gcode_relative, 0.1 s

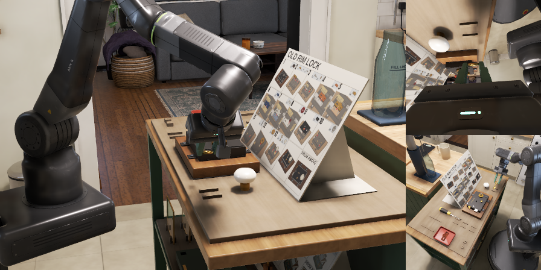R 278 -375 123, 27 61 -74, -92 40 0, 26. Base. Camera -429 -1302 542, 57 76 -31, 80 -61 -2

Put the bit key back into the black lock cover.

G91 G1 X5.3 Y7.2 Z4.0 A-3.8 B1.2 C4.8 S0.1
